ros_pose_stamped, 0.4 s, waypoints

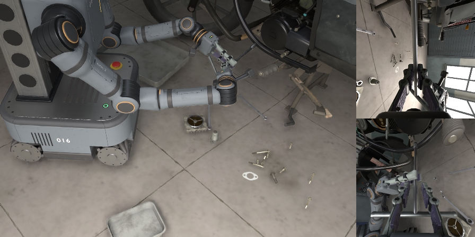R 579 72 286, 9 95 -31, 45 -32 -83, 30. L 593 113 285, 74 -59 -32, 22 -24 95, 9. Camera 441 -1080 1190, -3 70 -72, 100 5 1
right_pose: {position: {x: 0.5791, y: 0.0717, z: 0.2862}, orientation: {x: -0.793, y: -0.163, z: -0.172, w: 0.562}}
right_gripper: {position: 0.0300}
left_pose: {position: {x: 0.5930, y: 0.1129, z: 0.2848}, orientation: {x: 0.743, y: 0.331, z: 0.267, w: 0.517}}
left_gripper: {position: 0.0094}

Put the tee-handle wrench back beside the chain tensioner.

right_pose: {position: {x: 0.5790, y: 0.0761, z: 0.2849}, orientation: {x: -0.790, y: -0.165, z: -0.171, w: 0.565}}
right_gripper: {position: 0.0000}
left_pose: {position: {x: 0.5922, y: 0.1137, z: 0.2856}, orientation: {x: 0.742, y: 0.332, z: 0.267, w: 0.518}}
left_gripper: {position: 0.0003}
